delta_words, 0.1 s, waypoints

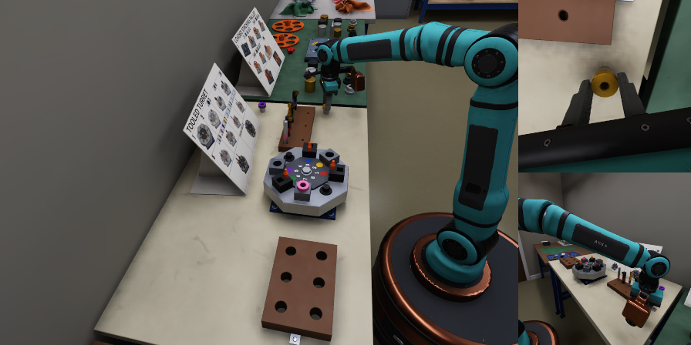R 228 730 1147, 0 100 0, -7 0 100, 33. Camera 1573, -5 69 72, 100 7 0

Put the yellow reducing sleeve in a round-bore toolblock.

R up 15 near 10 ccw 1 close 11
